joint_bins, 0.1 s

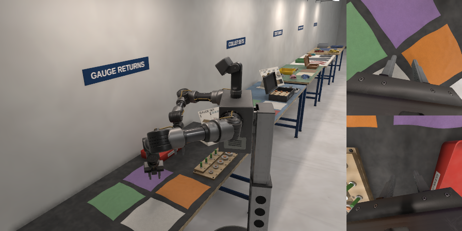R joints 88 20 -111 111 -70 -9 98, 440 -143 87, 0 0 -100, 99 -14 0, 48. L joints 98 44 -122 111 -43 -2 84, 502 233 127, 12 -32 -94, -94 -34 0, 42. Torso joints 841. Base. Camera 33 1450 985, 25 -91 -34, -97 -25 -5

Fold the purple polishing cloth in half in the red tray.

128 126 129 124 128 130 126 111 128 123 128 123 126 131 125 98 128 128 128 128
